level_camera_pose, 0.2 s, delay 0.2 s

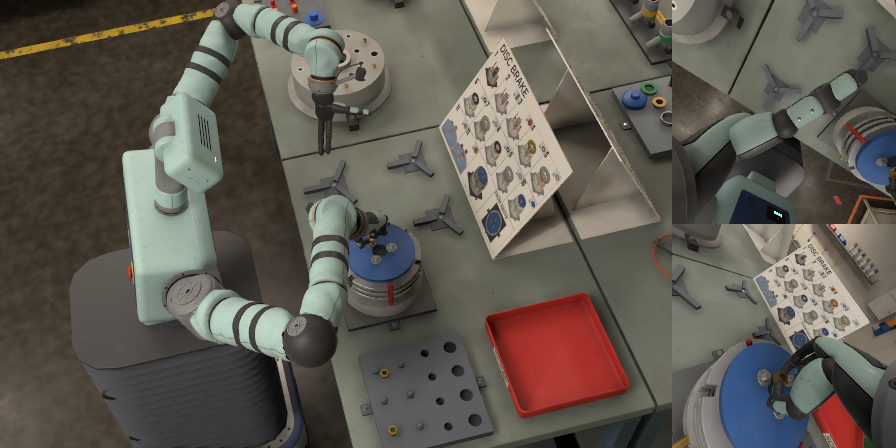R -30 1506 1062, 0 100 -1, 81 0 58, 6, tips 14 25 91, 15 50 92, 5 37 54. L -121 1433 1277, 0 41 -91, 19 -89 -41, 71, tips 101 -4 42, 19 -89 104, 4 -85 108. Base. Camera 2545, -6 80 59, 100 7 0
R493876515500600499581500558006t500500500i500500500m500500500 L470858569500541409519411459071t500500500i500500500m500500500 B500500500

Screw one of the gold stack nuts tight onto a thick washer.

R492878518500600500578500563000t501503499i501497498 Li500499500m500499499
